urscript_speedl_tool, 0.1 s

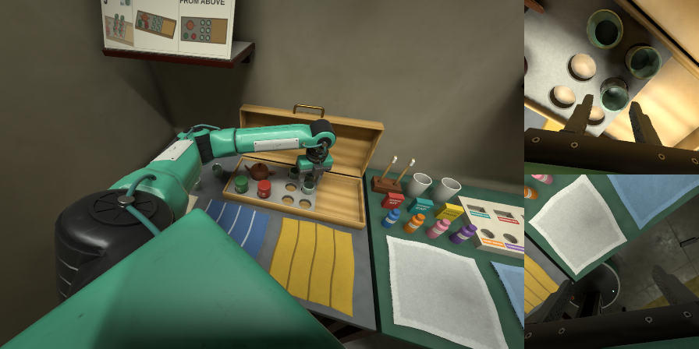R 533 323 51, 0 100 0, 73 0 -68, 110. L 172 551 493, -1 100 0, 98 1 19, 51. Base. Head 43 46. Camera 628, 0 72 70, 100 0 0

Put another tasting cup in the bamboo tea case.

speedl(in_tool([0.000, 0.000, 0.000, 0.00, 0.00, 0.00]), a=5) # right
rq_move(0) # right
speedl(in_tool([0.011, -0.149, -0.075, 0.00, 0.00, 0.00]), a=5) # left
rq_move(137) # left
set_base([0.000, 0.000, 0.00])
set_head([0.00, 0.00])
